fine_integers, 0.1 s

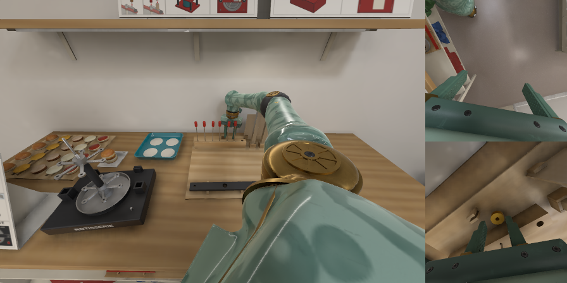R 353 -696 953, -1 11 -99, -99 -16 -1, 38. L 449 601 1245, 0 0 -100, -1 100 0, 110. Base. Head -59 38. Camera 96 -74 1431, 40 -68 -61, -86 -51 0
35267,-69622,95327,-23302,19865,1257,3776,44929,60083,124516,131,-31402,-71,11000,0,0,0,-10332,6602

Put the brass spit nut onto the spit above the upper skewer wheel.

35209,-69463,94485,-23541,19548,1403,3776,44926,60090,124520,133,-31403,-68,11000,0,-7,-2,-10310,6603
